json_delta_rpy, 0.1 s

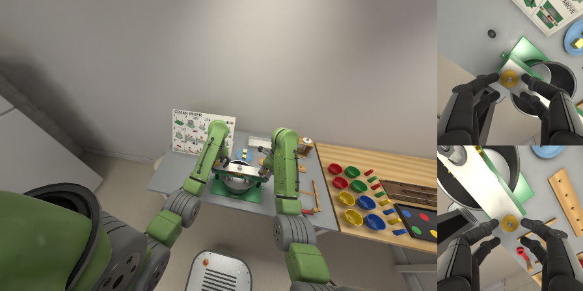R 532 -141 185, 0 0 -100, 82 -57 0, 37, tips 19 -26 147, 18 26 147, -18 26 146, -18 -26 147. L 528 112 184, 0 0 -100, 61 -79 0, 37, tips 18 26 147, 18 -27 147, -18 -26 147, -18 26 146. Base. Camera 110 17 831, 64 14 -75, 22 -98 0

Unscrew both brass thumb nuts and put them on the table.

{"right": {"position": {"x": -0.2, "y": 0.1, "z": -0.8}, "rotation": {"roll": -0.1, "pitch": -0.1, "yaw": -1.9}}, "left": {"rotation": {"roll": 0.1, "pitch": -0.2, "yaw": -2.1}}}
